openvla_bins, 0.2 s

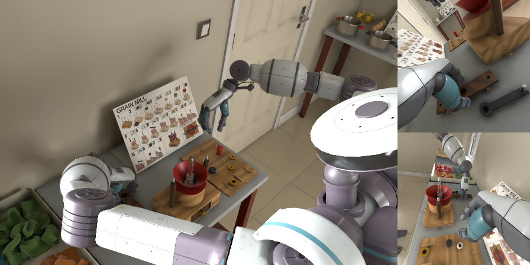R 64 -17 1556, 0 91 41, -94 13 -30, 24, tips 21 36 153, 30 80 155, 6 80 154. L -298 249 1520, -11 75 65, -69 42 -59, 35, tips 21 -30 153, 30 -86 154, 6 -87 155. Base. Camera 1992, 11 -75 -65

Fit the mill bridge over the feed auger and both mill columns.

128 128 128 128 128 128 52 128 128 128 128 128 128 128 128 128 131 118 119 129 132 131 45 128 128 128 128 128 128 128 128 128 128 128 128
